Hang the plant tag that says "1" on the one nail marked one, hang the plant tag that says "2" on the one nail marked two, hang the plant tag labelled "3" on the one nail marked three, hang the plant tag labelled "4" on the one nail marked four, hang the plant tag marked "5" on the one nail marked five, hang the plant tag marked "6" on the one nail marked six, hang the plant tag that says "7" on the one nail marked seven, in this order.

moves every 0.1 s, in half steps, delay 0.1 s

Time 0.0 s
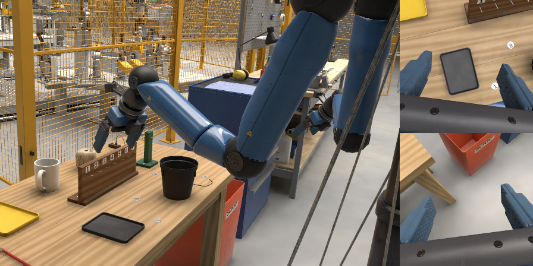C516 R610613661462574555581498558094e617581551 L449597534463587532572505569094e532576475

hold
R500500500506490492500 L499500497
R500500500513474479500 L497500492501498503500
R500498500523454466500 L494500482
R500498500533434451500 L492500477501496503500
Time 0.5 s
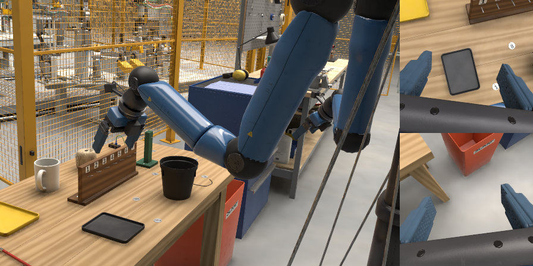C516 R610613661463575555571485568094e617581551 L448597533462587532571505570094e533576474

R501500498539424443500 L491500475500494504500
R501500498540420441500 L491500475500494504500
R500498500540420441500 L493500475500496504500
R500500500538420440500 L492500473500496504500
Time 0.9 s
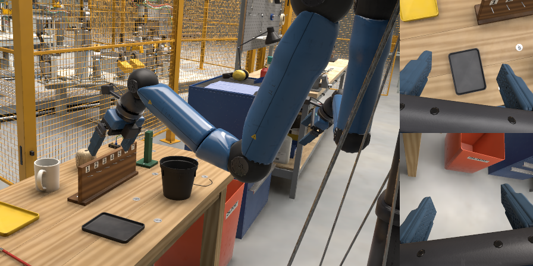C516 R610613661462574556509443582094e617581551 L446597528459586531569507573094e535577472

R500500500538420440500 L492500473500496504500
R500500500540420441500 L494500474500496504500
R500500500540420441500 L494500474500494504500
R500500500539422443500 L494500474500494504500
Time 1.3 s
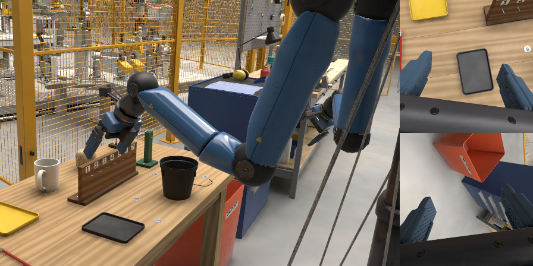C516 R610613661462574555439435545094e617581551 L445597522455584530566509575094e537578470

R502498501539422443500 L494500474500496504500
R502498501540420441500 L494500474500496504500
R500500500540420441500 L494498474500494504500
R500500500540422441500 L494498474500494504500
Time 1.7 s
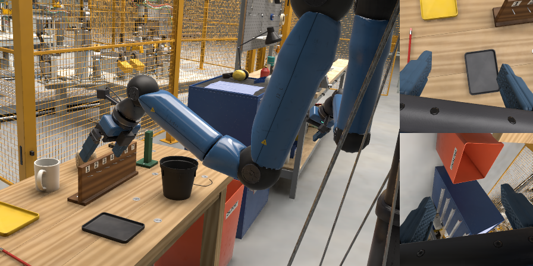C516 R610613661462574555408468480094e617581551 L444597516451582529563510577094e539579467

R501500498540422441500 L494500472500496504500
R501500498540420441500 L496500472498496504500
R500500500536426444500 L496498472498494504500
R500498500533436451500 L496496472500494506500
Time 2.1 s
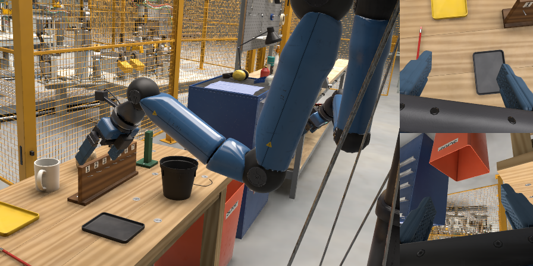C516 R610613661462574555434520427094e617581551 L442597510447581527559513579094e542579465

R490492494523454464500 L498498473500496506500
R473484482513474479500 L498500473500496504500
R456470471509484489500 L496498472500494504500
R443458459508486490500 L496498472500494504500
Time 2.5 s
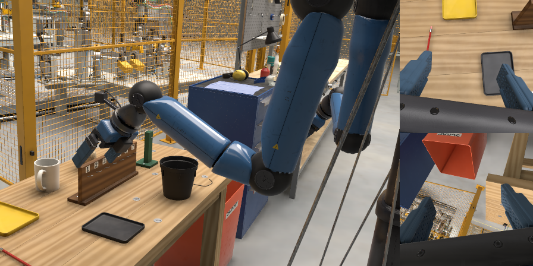C516 R606610659463575555466544417094e616581549 L442597504443579525556515582094e545580464

R433448453507482488500 L499498471498496504500
R429442453508480486500 L499496471498496504500
R429442453509480489500 L498496473500494504500
R427444452508480490500 L500496474500494506500
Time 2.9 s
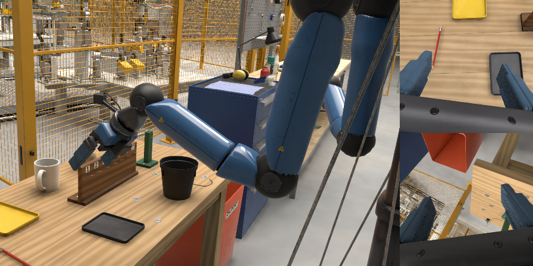C516 R591598648463575555482553417094e617580541 L441596497440577522552517584094e547580462

R426448450507478488500 L503496473498496506500
R422452448507476488500 L501496472498496504500
R418460447508474490500 L501496472498494504500
R415470443508474492500 L501498472498494504500
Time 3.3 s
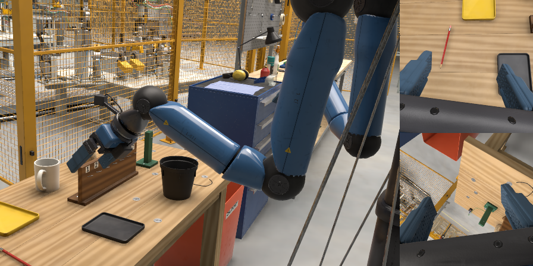C516 R575587637460575553501559419094e620580538 L441595491436575519548519585094e550581461

R412478442506474492500 L501498472500494504500
R412484442508472492500 L503496473500494506500
R413488444507470494500 L502494475498496506500
R416490446506472496500 L502494475498496504500
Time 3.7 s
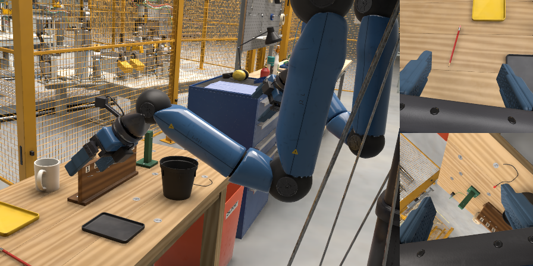C516 R556583624455575549522563425094e623580540 L442595485433572516544522587094e554581460

R429490453506476496500 L503496477498496504500
R444488464503482497500 L503496482498496504500
R464490477500488500500 L502498490
R487496490500494500500 L500500496
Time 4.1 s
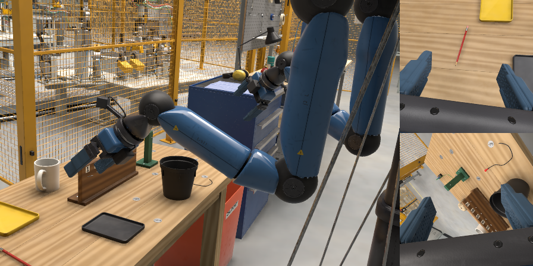C516 R541580614450574545535564432094e622581544 L442594481431571513541524588094e556581459

R498498499
hold
hold
hold
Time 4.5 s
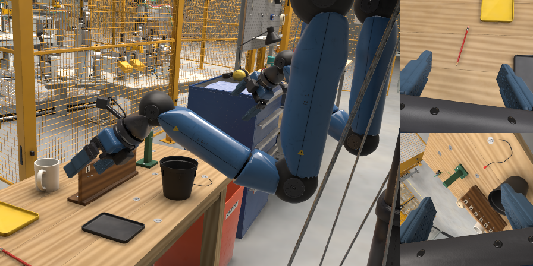C516 R541580614449574544536564433094e621581545 L442594481431571513541524588094e557581459

B500499501
B503494508
L502498501 B507484519
B512472531
B517463542
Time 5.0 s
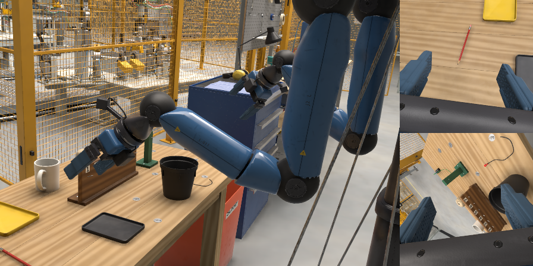C516 R538579614448574543538565434094e620581549 L443594478430571511538523589094e558581461

B521455552
B524449560
B527445565
B528444567
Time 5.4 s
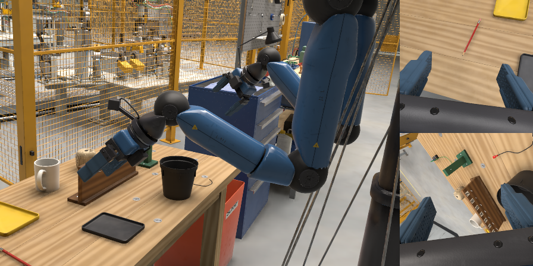C516 R523580625442574534547565440094e614581572 L450594476429571500524524594094e566581476

B528444568
B527446565
B525450560
B521455553
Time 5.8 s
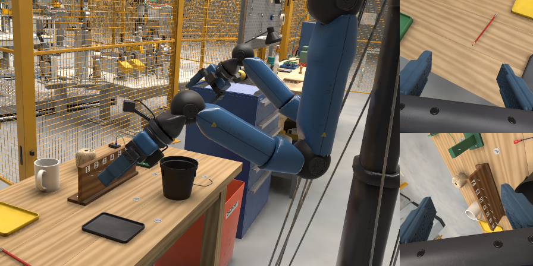C516 R499580633436574521559564451094e600581600 L459594473431571486504524597094e573581496

B517463544
B512472533
B507483521
B503493509
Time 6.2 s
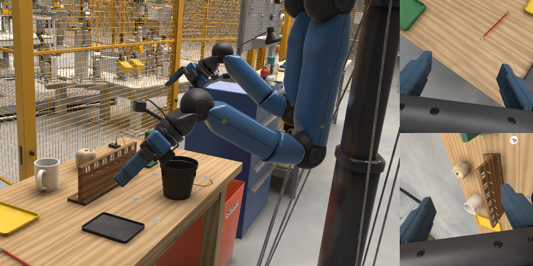C516 R483581637434574512565564459094e587581617 L465594472433571476491524597094e575581510

hold
hold
hold
hold
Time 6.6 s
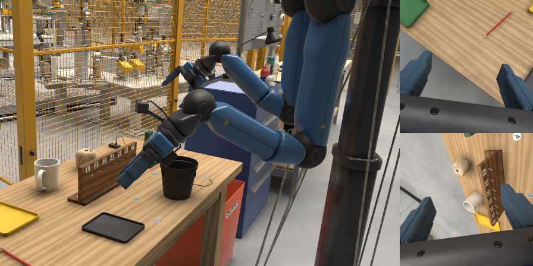C516 R481580635434574511566565461094e586581618 L466594470434571475489524597094e575581512

hold
hold
hold
hold
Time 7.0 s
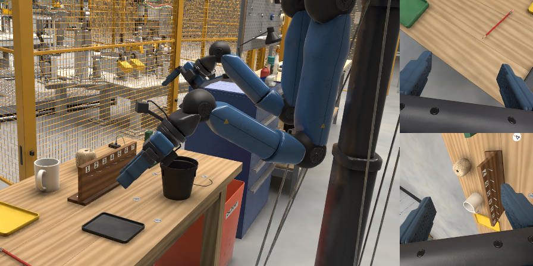C516 R481580636434574511566564461094e586581618 L466594471434571475489524597094e575581512

hold
hold
R499508502e500508500 L499506502e500508500
R499520502e500520500 L499518502e500520500
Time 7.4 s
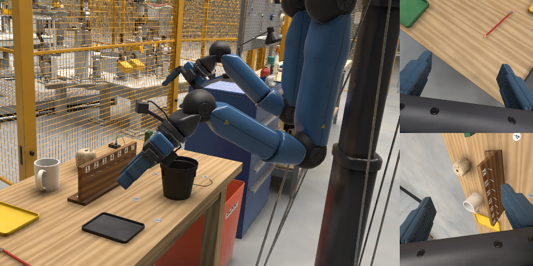C516 R481580636434574511566565461094e586581618 L466594471434571475489524597094e575581512

R500532500e500534500 L500532500e500534500
R500542500e503540499 L500544500e502540501
R500552500e507540499 L500552500e504542502
R501548498e504540500 L501546498e502540501
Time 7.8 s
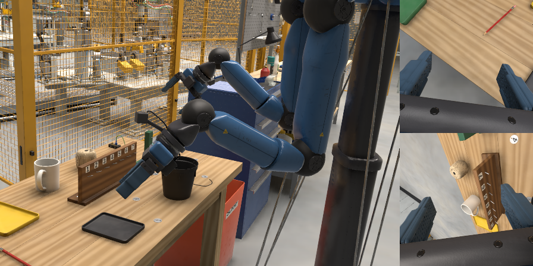C516 R481587636434574511566564461094e586587618 L466601471434571475489524597094e575587512

R500542500e503540499 L500542500e502540501
R502536501e500540500 L500538500e500540500
R502540501e500540500 L502540501e500540500
R500540500e500540500 L500540500e500540500
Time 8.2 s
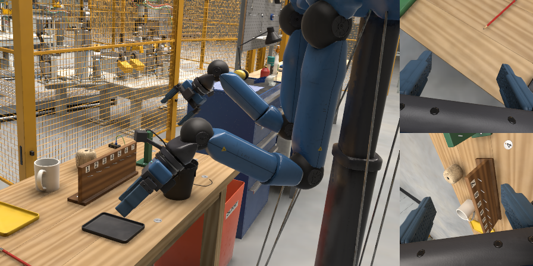C516 R481597636434574511566564461094e587596618 L466611471434571475489524597094e576596512

R500538500e498540499 L500538500e500540500
R500538500e498540499 L500538500e500540500
R500538500e498540499 L500538500e500540500
R500538500e498540499 L500538500e500540500
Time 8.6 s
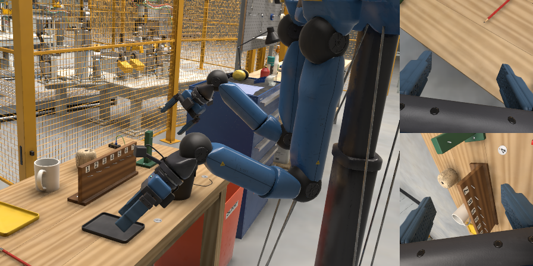C516 R481606636434574511566564461094e587605618 L466620471434571475489524597094e576605512

R500534500e497540501 L500534500e498540499
R500526500e491540501 L500526500e496540498
R500514500e493526501 L500514500e496526498
hold
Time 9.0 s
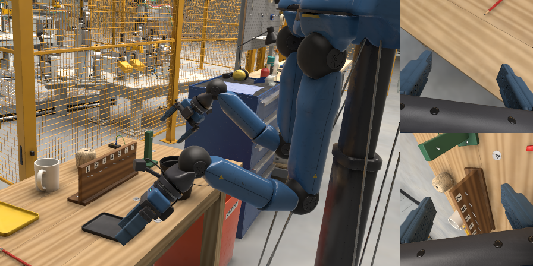C516 R481614636434574511566565461094e586614618 L466628471434571475489524597094e575614512

hold
hold
hold
R502502496
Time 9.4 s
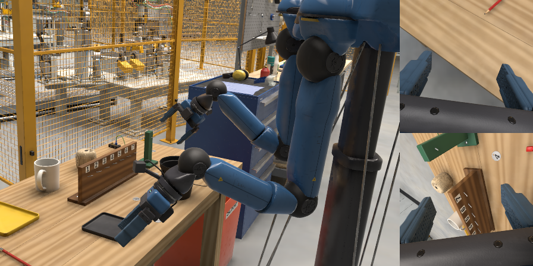C516 R481614636434574511566565461094e586615618 L466628471434571475489524597094e575615512

R501504477501494498500
R503506456503486497500
R507500431505480498500
R512492414505476498500
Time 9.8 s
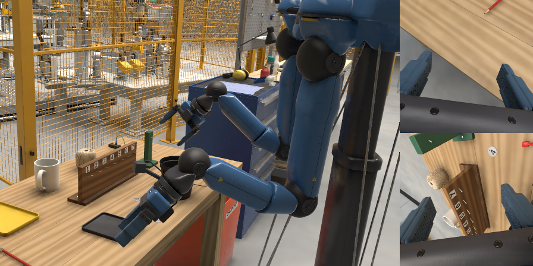C516 R482615631434575509568564465094e587615619 L466628471434571475489524597094e575615512

R516484405504474495500
R518480404505472493500
R519478402507472494500
R520478400508472492500
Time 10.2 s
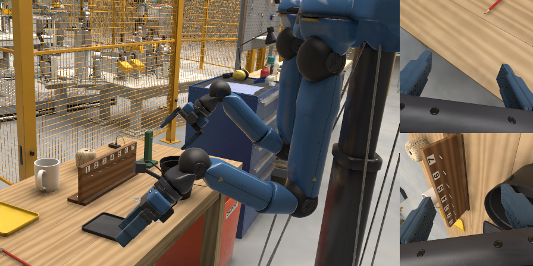C516 R485612611436577500575563482094e586615620 L466628471434571475489524597094e575615512

R520484400506472492500
R518492399506472492500
R516502398506472490500
R514514398506472490500
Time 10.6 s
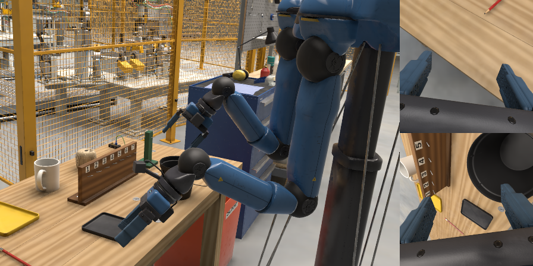C516 R489609589441580491580559502094e578615619 L466628471434571475489524597094e575615512

R510530402506470490500
R503546408507470488500
R496558416507470488500
R490568424505472487500
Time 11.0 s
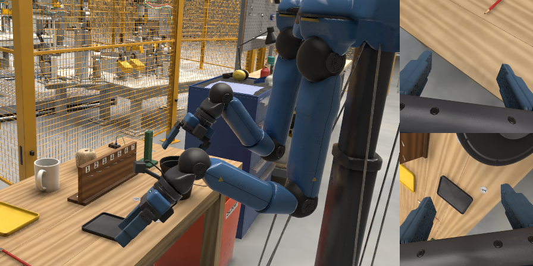C516 R492615567450585485582552523094e571614613 L466628471434571475489524597094e575615512

R484576435505474487500
R477578445505474489500
R475574457503478488500
R474566468502482490500
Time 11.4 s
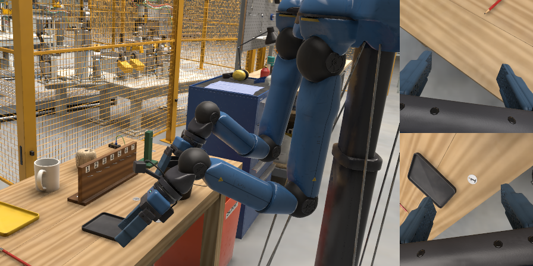C516 R488631553462590480580543542094e567613609 L466628471434571475489524597094e575615512

R479550478500486494500
R484534487500490496500
R492518494
hold
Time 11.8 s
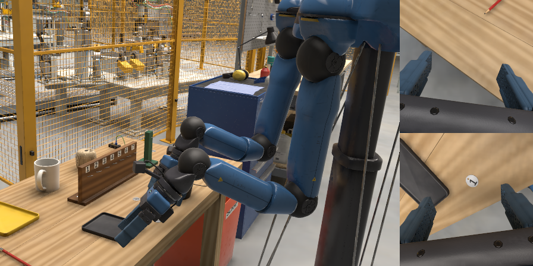C516 R484643547470593478577537551094e562612606 L466628471434571475489524597094e575615512

R500498500500500500500
hold
R500500500500500500460
R498504499504496495460
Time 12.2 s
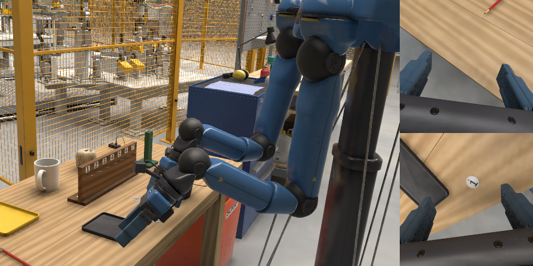C516 R484643547470593478577537552094e562612606 L466628471434571475489524597094e575615512

R498508499510492491460
R496508498516488487460
R495508496518486484463
R493510495518484482500
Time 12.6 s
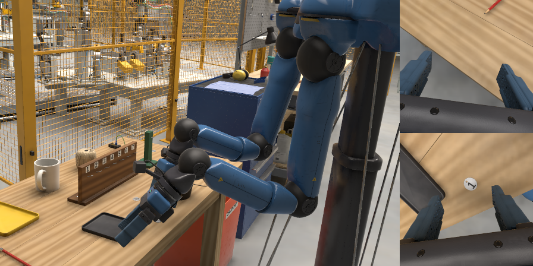C516 R483645547477596483576529558063e558611603 L466628471434571475489524597094e575615512

R493514497519482480500
R494522498517484481500
R498528499513486484500
R500530500512488488500
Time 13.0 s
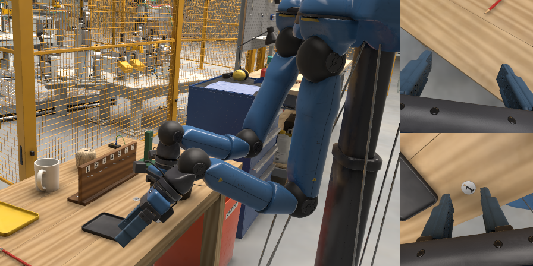C516 R482648546493600494571509570040e549606596 L466628471434571475489524597094e575615512

R501526498508492492500
R501514498
R500502500501500498500
hold
